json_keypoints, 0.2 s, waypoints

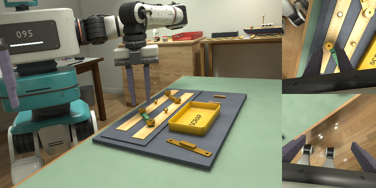R 484 -67 170, 0 0 -100, 0 -100 0, 128. L 335 315 66, 0 0 -100, 36 93 0, 34. Base. Camera 1011 135 307, -92 25 -30, 29 95 -10
{"right": {"points": [484.2, -66.7, 289.8, 484.2, 7.4, 169.8, 484.1, -140.6, 169.7]}, "left": {"points": [334.9, 315.9, 186.4, 344.8, 340.8, 66.3, 325.2, 290.1, 66.5]}, "base": [0.0, 0.0, 0.000]}

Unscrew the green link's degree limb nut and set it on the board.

{"right": {"points": [484.7, -66.2, 290.1, 484.7, 7.8, 170.1, 484.6, -140.2, 170.1]}, "left": {"points": [334.6, 315.1, 166.0, 345.3, 339.7, 46.0, 323.9, 289.7, 46.1]}, "base": [-0.1, 0.0, 0.000]}
